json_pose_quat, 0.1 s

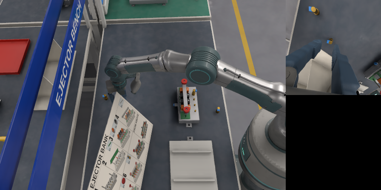R 765 -118 92, 0 0 -100, -92 -38 0, 35. Base. Camera 469 581 1227, 15 -54 -83, -98 -18 -6
{"arm": {"position": [0.765, -0.118, 0.092], "rotation": [0.000, -0.832, 0.555, 0.003], "gripper": 0.035}, "base": [0.000, 0.000, 0.000]}

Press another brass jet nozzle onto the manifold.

{"arm": {"position": [0.765, -0.118, 0.075], "rotation": [0.001, -0.843, 0.537, -0.003]}}
